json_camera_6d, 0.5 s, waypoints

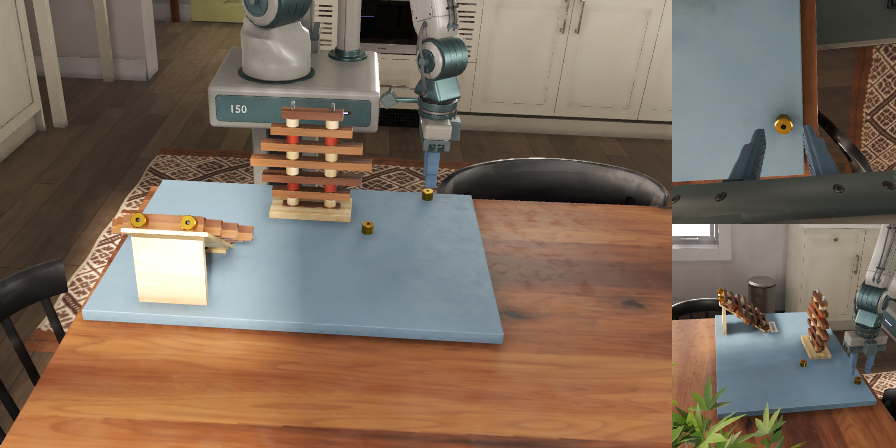R 175 -90 1370, -3 87 49, 3 -49 87, 38. Camera 1402, 3 -88 -48
{"arm": {"position": [0.175, -0.090, 1.370], "rotation": [-0.999, -0.044, 0.015, 0.034, -0.485, 0.874], "gripper": 0.038}}

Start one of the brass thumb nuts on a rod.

{"arm": {"position": [0.173, -0.062, 1.386], "rotation": [-0.999, -0.044, 0.014, 0.034, -0.485, 0.874], "gripper": 0.038}}
